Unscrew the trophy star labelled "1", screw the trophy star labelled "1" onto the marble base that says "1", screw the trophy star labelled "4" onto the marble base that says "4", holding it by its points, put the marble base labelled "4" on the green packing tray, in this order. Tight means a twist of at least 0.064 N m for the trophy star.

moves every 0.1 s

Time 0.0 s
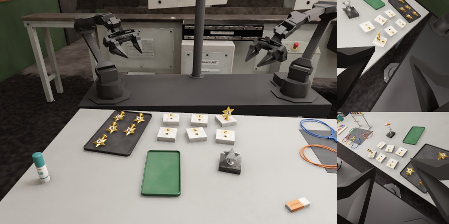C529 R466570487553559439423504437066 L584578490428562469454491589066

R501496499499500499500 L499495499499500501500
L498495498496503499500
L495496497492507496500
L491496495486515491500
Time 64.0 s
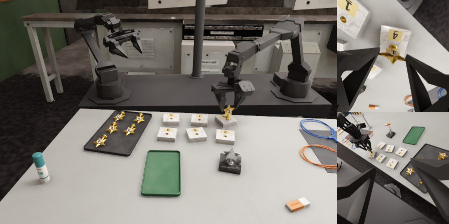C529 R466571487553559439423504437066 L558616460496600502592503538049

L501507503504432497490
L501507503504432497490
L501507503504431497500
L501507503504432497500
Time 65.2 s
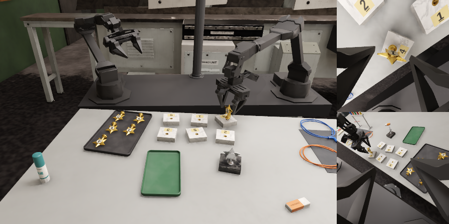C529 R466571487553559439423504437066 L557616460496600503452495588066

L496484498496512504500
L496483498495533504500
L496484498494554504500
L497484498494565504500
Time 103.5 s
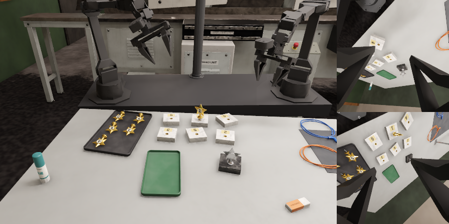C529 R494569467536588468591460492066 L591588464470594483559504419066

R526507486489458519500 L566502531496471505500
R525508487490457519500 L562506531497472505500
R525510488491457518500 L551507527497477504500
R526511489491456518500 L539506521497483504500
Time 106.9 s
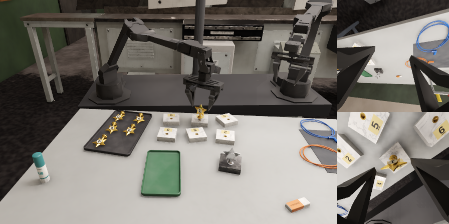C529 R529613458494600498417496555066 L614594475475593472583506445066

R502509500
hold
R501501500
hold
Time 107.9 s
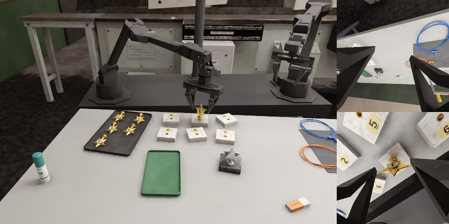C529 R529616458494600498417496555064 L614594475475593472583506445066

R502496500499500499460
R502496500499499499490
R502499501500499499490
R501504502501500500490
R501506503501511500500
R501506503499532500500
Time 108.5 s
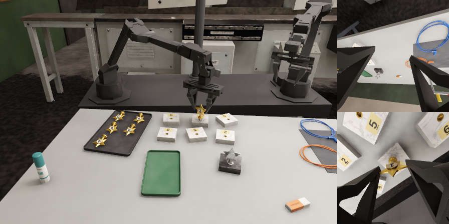C529 R529616458494600498418496557048 L614594475475593472583506445066

R502506504498551500500
R502506504497561500500
R502506504497565500500
R502506504497566500500
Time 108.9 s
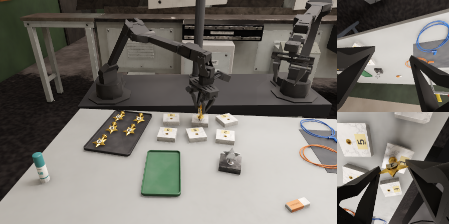C529 R529616458494600498468500595048 L614594475475593472583506445066

R501506504497566500500
R502506504497566500500
R502506504497566500500
R502506503497565500500
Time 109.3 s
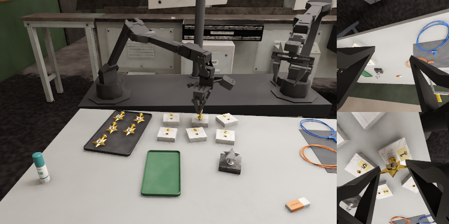C529 R529616458494600498533504594048 L614594475475593472583506445066

R501506503497565500500
R501505503497566500500
R501505503496566500500
R501505504496566500500
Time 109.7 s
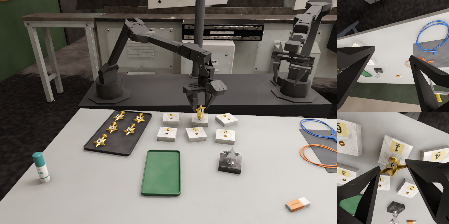C529 R529616458494600498589506545048 L614594475475593472583506445066

R501505504496566500500
R501505504496566500500
R502505504496566500500
R502505504496566500500
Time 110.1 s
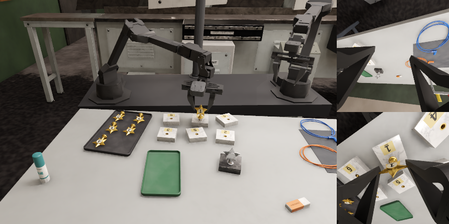C529 R529616458493600498592505461048 L614594475475593472583506445066

R502505504496565499500
R502504504496565499500
R502504504496565499500
R502504504496566499500
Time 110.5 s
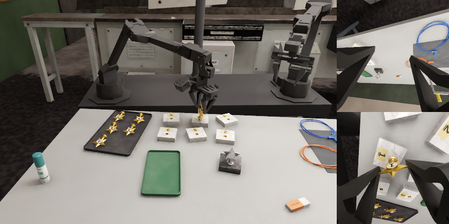C529 R529616458493600498540501408048 L614594475475593472583506445066

R502504504496566500500
R502504504496566500500
R503498502497555498500
R503488499497535497500
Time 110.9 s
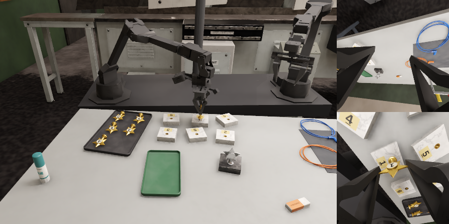C529 R529616458493600498467496406048 L614594475475593472583506445066

R503483497497516496518
R503482496
R503482496
hold
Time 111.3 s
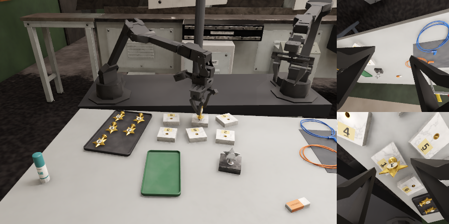C529 R529616458493600498455496411066 L614594475475593472583506445066

R502483497498488497500
R502483497499466498500
R502483497500446498500
R502483497501435499500
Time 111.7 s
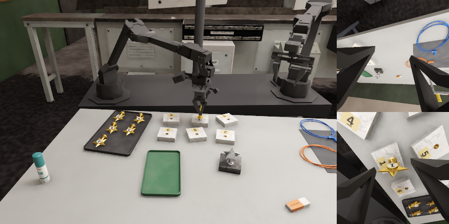C529 R529616458493600498474497403066 L614594475475593472583506445066

R502483497501432499500
R502483497501432499500
R503483497501432499500
R503483497501432499500
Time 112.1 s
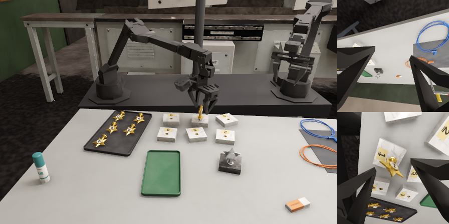C529 R529616458493600498558502418066 L614594475475593472583506445066

R503483497501431498500
R503484498501431499500
R503484498501432499500
R503484498501432499500
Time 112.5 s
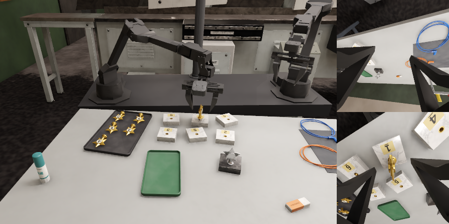C529 R529616458494600498598506484066 L614594475475593472583506445066

R503484498501432499500
R503484498501431498500
R503484498501431498500
R503484498501431498500
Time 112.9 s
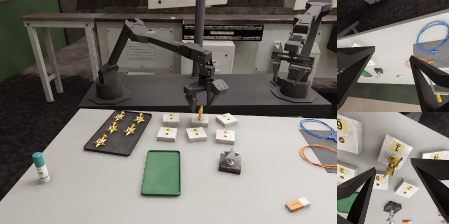C529 R529616458494600498581506559066 L614594475475593472583506445066

R502484498501443498500
R502484498500465498500
hold
R502484498498495497500
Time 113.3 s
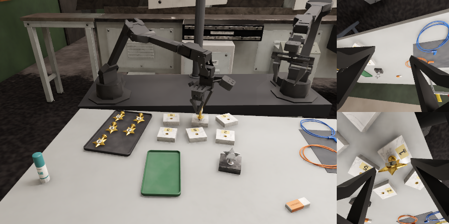C529 R529616458494600498543504590066 L614594475475593472583506445066

R502484497
hold
hold
R502484497498500497460
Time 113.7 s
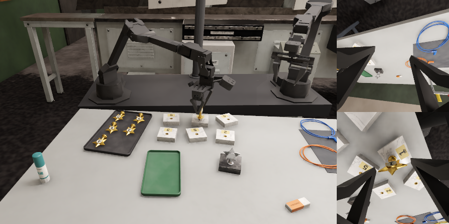C529 R529616458494600498542504591066 L614594475475593472583506445066

R502484497498500497460
R502484497498500497460
R502484498498500497490
R501490498499500498490
R499501500500500500490
R498507500500513501500
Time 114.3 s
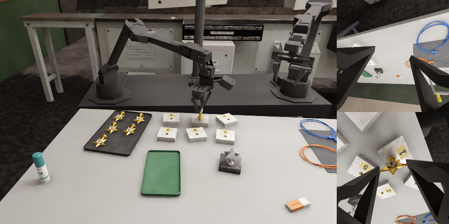C529 R529616458494600498542504591050 L614594475475593472583506445066

R498508500499535501500
R498507500497555500500
R498507501497565500500
R498507501497568500500
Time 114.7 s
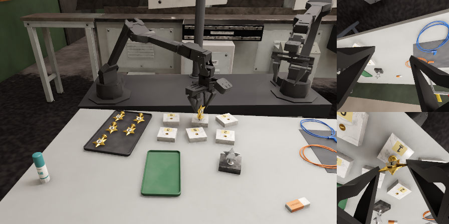C529 R529616458494600498580506560050 L614594475475593472583506445066

R498507501497568500500
R499507502496569500500
R500507502496569500500
R500507502496569500500
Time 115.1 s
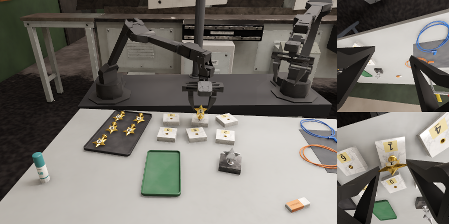C529 R529616458494600498599506485050 L614594475475593472583506445066

R500507502496568500500
R501506502496568500490
R501506502496568500490
R501506502496568500490
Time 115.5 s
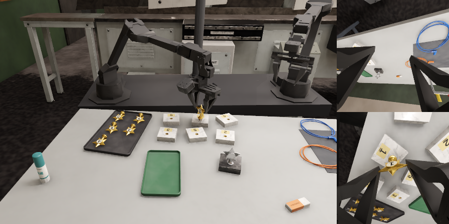C529 R528616458493600498559503419049 L614594475475593472583506445066

R501506502496568500500
R501507501496569500500
R501507501496569500500
R502501500496557499500
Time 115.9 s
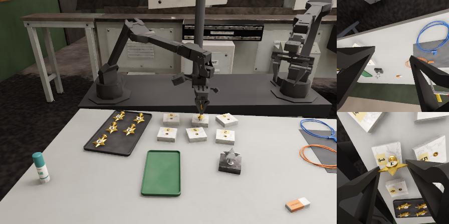C529 R528616458493600499483498401049 L614594475475593472583506445066

R502490498496535497500
R503485497496516497517
R502484497
hold
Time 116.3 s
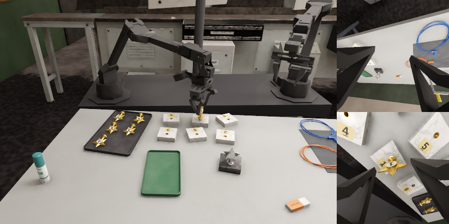C529 R528616458493600499454496411066 L614594475475593472583506445066

R503484498
R503484498498488497500
R504484498500466497500
R504483498501446498500
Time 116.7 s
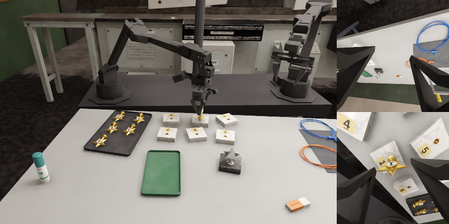C529 R528616458493600499474497404066 L614594475475593472583506445066

R504483498501435498500
R504484498501432499500
R504484499501432499500
R504484499501432499500
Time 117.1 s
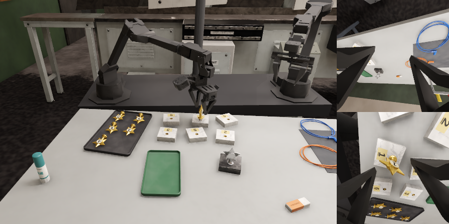C529 R529616458493600498548502412066 L614594475475593472583506445066

R504484499501431498500
R504484499501431498500
R504484499501431498500
R503484500501432499500
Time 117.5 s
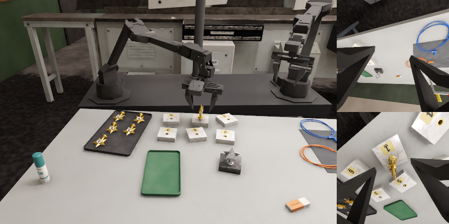C529 R529616458494600498596506473066 L614594475475593472583506445066

R503484499501432499500
R503484499501431499500
R503484499502431499500
R503484499502431499500
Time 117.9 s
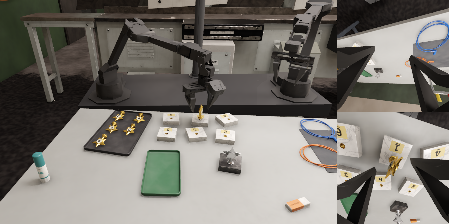C529 R529616458494600498587506549066 L614594475475593472583506445066

R503484499502431499500
R503485499501444498500
R502485498500465497500
R502485498499484497500
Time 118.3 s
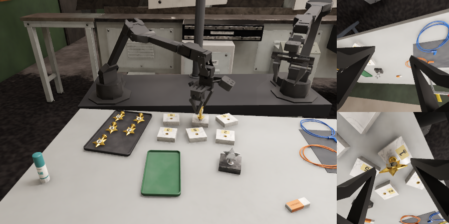C529 R529616458494600498545504589066 L614594475475593472583506445066

R502485498
hold
hold
R502485498498500497460
R502485498498500497460
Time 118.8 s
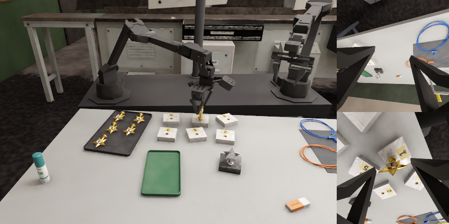C529 R529616458494600498543504590066 L614594475475593472583506445066

R502485498498500497460
R502485498498500497490
R501491499499500498490
R500503501500500500490
R499508502500512501500
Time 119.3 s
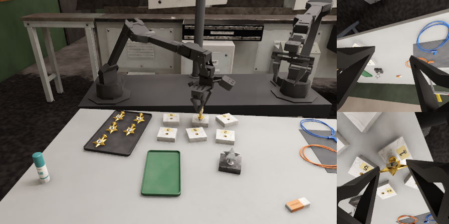C529 R529616458494600498544504590050 L614594475475593472583506445066

R499509502499534501500
R499509502498554500500
R499509501497565500500
R499509501497568500500
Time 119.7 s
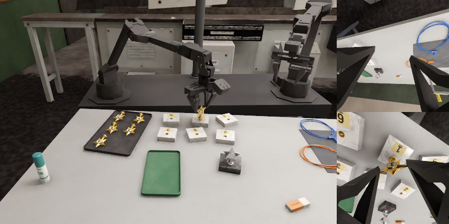C529 R529616458494600498586506551050 L614594475475593472583506445066

R498508501497568501500
R498508501497568501500
R498508501496568501500
R499508501496569501500
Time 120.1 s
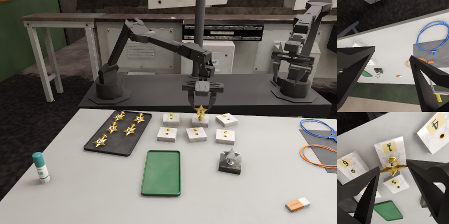C529 R529616458494600498599506485050 L614594475475593472583506445066

R499508501496568501500
R499508501497568501500
R499508501497568501500
R499508501497568501500
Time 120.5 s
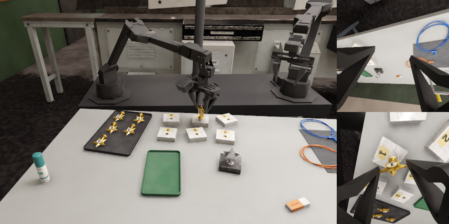C529 R529616458494600498551502414050 L614594475475593472583506445066

R499508501496569501500
R499508501496568501500
R498508501496569501500
R499502501497557500500
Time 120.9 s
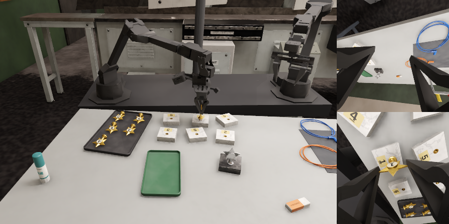C529 R529616458494600498475497403050 L614594475475593472583506445066

R501492499497536498500
R502486499497516497516
hold
hold
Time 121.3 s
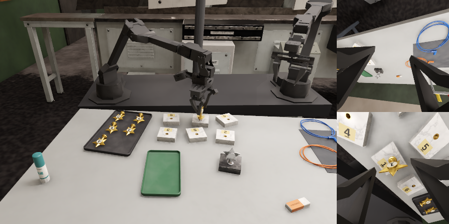C529 R529616458494600498455496411066 L614594475475593472583506445066

hold
R502485498498488498500
R502485498500466498500
R502485498501446499500
R502485498501435499500
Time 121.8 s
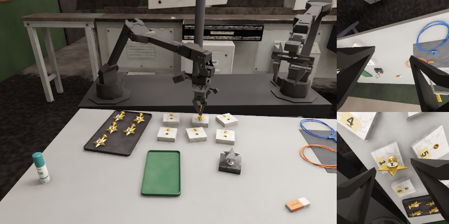C529 R529616458493600498483497402066 L614594475475593472583506445066

R502486498501432499500
R502485498501432499500
R502485498501432499500
R502485498501432499500
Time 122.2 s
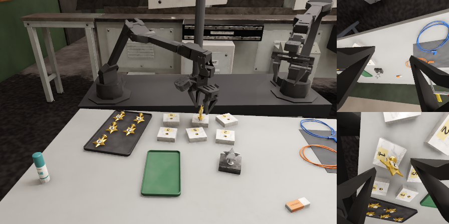C529 R529616458494600498549501413066 L614594475475593472583506445066

R502485498501432499500
R502485498501432499500
R502485498501432499500
R502484498501431499500
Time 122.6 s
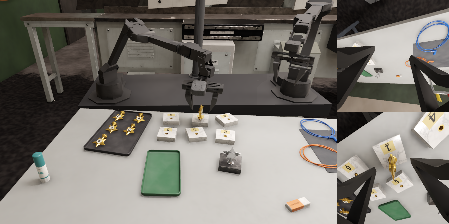C529 R529616458494600498598506482066 L614594475475593472583506445066

R502484498501431499500
R503484498501432499500
R502484498501432499500
R502484498501432499500
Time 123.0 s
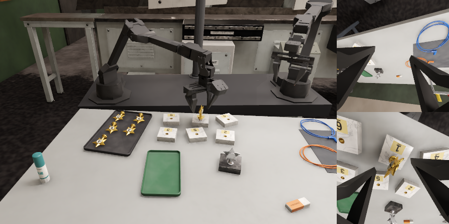C529 R529616458494600498582506557066 L614594475475593472583506445066

R502484498501443498500
R502484498500464498500
R502484498499484497500
hold
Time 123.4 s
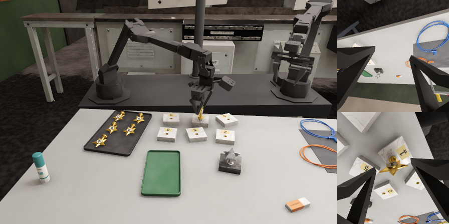C529 R529616458494600498544504590066 L614594475475592472583506445066

hold
hold
R502484498498500497460
R502484498498500497460
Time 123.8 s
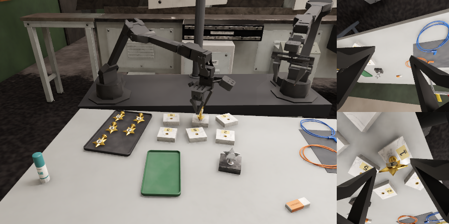C529 R529616458494600498543504590051 L614594475475592472583506445066

R502484498498500497460
R502484498498500497490
R501490499499500498490
R500501500500500500490
R500506501500512500500
R500507501499534500500
